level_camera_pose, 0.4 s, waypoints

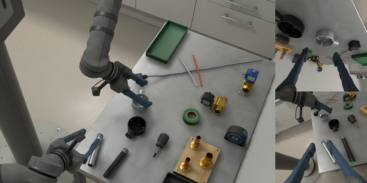R -119 1014 585, 36 58 73, 83 17 -53, 38. L 63 1044 795, 67 73 9, -14 0 99, 81. Camera 1118, 3 79 61, 100 -4 0
R470753396536558573583517447038 L516761449567573509486500599081

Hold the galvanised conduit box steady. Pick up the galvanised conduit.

R473763394521552583597502474038 L514762448558569543440500580081
